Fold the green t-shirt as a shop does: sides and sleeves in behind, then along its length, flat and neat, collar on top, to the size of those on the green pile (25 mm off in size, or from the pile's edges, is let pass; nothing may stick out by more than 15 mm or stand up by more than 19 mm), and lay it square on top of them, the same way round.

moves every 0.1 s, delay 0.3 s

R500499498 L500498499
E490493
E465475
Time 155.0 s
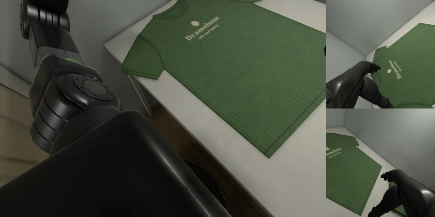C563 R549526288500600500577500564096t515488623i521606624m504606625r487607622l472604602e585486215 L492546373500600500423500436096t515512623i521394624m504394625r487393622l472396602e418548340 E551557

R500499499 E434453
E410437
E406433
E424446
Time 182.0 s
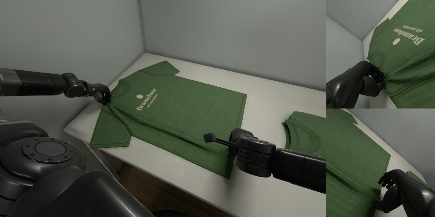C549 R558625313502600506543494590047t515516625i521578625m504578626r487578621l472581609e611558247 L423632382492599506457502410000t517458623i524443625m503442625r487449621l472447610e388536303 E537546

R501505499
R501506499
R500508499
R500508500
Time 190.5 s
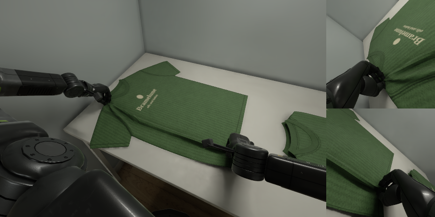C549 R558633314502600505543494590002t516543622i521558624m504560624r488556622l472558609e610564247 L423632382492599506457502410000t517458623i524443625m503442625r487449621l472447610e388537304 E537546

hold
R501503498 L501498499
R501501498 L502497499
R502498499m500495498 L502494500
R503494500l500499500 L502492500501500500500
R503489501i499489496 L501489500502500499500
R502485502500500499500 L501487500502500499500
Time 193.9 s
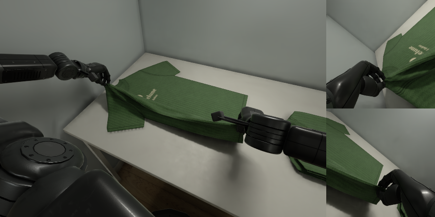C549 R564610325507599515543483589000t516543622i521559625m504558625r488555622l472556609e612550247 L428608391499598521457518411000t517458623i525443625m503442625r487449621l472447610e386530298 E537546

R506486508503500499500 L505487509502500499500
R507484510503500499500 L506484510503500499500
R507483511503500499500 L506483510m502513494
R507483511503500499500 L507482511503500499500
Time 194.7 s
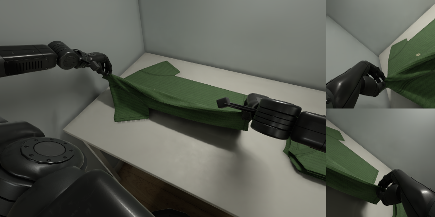C549 R568599332510597521542476588000t516544622i521559625m504559625r488555622l472556609e611546247 L431598399501597526458524412000t517458623i525443625m504442626r487449621l472447610e387531300 E537546

R508482511503500499500e497489502 L507483510503500498500
R507482510503500498500 L506483510503500498500e500509504
R507483510503500498500 L506483511e501511506
R507484510503500499500 L506484511502500499500e502509506
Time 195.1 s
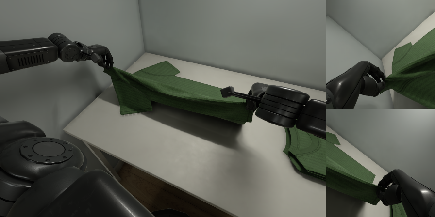C549 R571593337512596525542473587000t516544622i521559625m504559625r488555622l472556609e611543247 L433592404503595530459528413000t517458623i525443625m504442626r487449621l472447610e387533301 E537546

R508482511503500499500 L506482511503500499500
R508483510503500499500 L506483510503500499500
R507482510503500499500 L506482510503500499500
R507482510503500499500 L506482510503500499500
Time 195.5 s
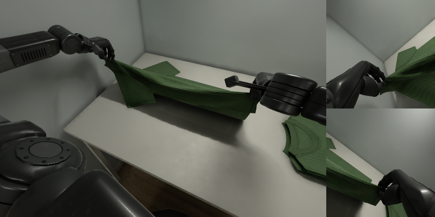C549 R573586342514595528541469586000t516544622i521559625m504559625r488555622l472556609e610540248 L436586409505594532459531414000t517458623i525443625m504442626r487449621l472447610e388536303 E537546

R507482510503500498500 L506482510503500499500l500501500
R507483510503500498500 L506483511503500499500
R507483510503500499500 L506483511503500499500
R507483510503500499500e495492504 L506483510503500499500
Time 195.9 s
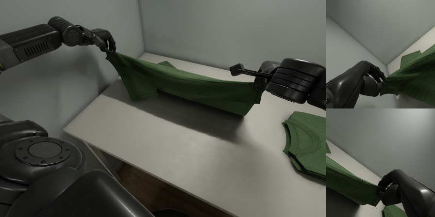C549 R576579347515594532540465584000t516544622i521559625m504559625r488555622l472556609e609538248 L438579413506593536460535416000t517458623i525443625m504442626r487449621l472447610e389539306 E537546

R506484509503500499500e496493503 L505484508502499499500
R505486507503500499500e496493503 L504486507502499499500
R504490504e497498503 L503490505502500499500
R503492503501500499500e497498503 L502492503
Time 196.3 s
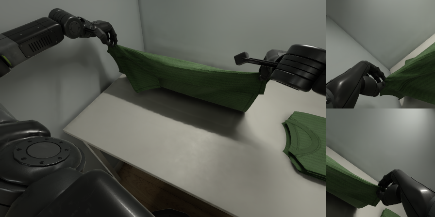C549 R579573352517592535540461583000t516544622i521559625m504559625r488555622l472556609e608535249 L440573418507592539461539417000t517457623i525443625m504442626r487449621l472448609e391542310 E537546

Re497498503
L501498499
hold
hold
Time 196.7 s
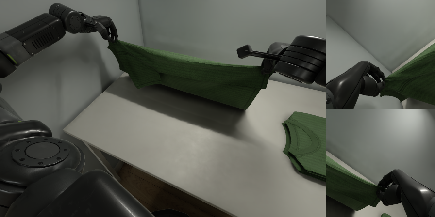C549 R580570354518591537539459583000t516544622i521559625m504559625r488555622l472556609e607534250 L441570420508591540461540417000t517457623i525443625m504442626r487449621l472448609e392544311 E537546

hold
hold
hold
hold
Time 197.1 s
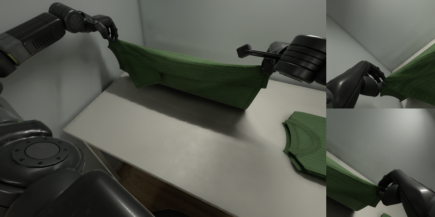C549 R580570354518591537539459583000t516544622i521559625m504559625r488555622l472556609e607534249 L441570420508591540461540417000t517457623i525443625m504442626r487449621l472448609e392544311 E537546

hold
R501498497
L500497498
hold
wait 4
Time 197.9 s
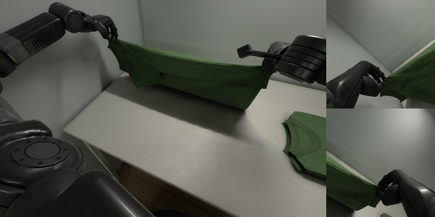C549 R580570353518591537539459582000t516544622i521559625m504559625r488555622l472556609e608534249 L441570420508591540461540417000t517457623i525443625m504442626r487449621l472448609e392544311 E537546

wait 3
R500501498 L501501498
R500504499 L501504498
R500508499 L500508498
R500511499 L500510498
R500514499 L500513498501500500500
R500516499 L500515498
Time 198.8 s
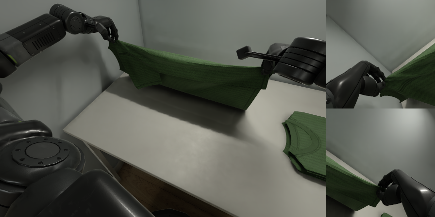C549 R580572354518591537539459582000t516544622i521559625m504559625r488555622l472556609e608535250 L441572420508591541461540417000t517457623i525443625m504442626r487449621l472448609e392544311 E537546

R500516498 L500516497
R499515497501501501500 L500515496
R498514494e500506501 L498514493
R497514491 L496513490
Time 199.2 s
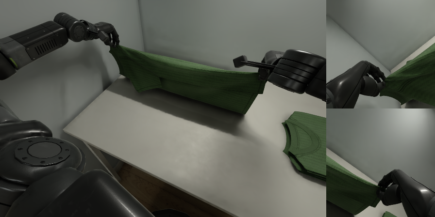C549 R580578354518591537539459583000t516544622i521559625m504559625r488555622l472556609e608539250 L441579420508591541461541418000t517457623i525443625m504442626r487449621l472448609e391543311 E537546

R496513489 L494512487
R496512488 L495511486
R495510488 L494510486
R495510488 L495510486
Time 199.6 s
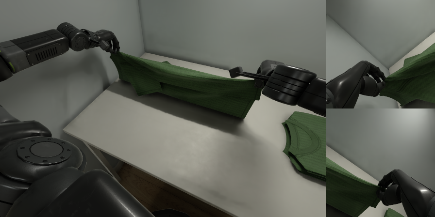C549 R578585351517591537540459582000t516544622i521559625m504559625r488555622l472556609e609542249 L440585417508591541461541418000t517457623i525443625m504442626r487449621l472448609e390541308 E537546

R494510487 L494509485
R494509486 L494509485
R495506487 L495507486
R496505488 L496505487
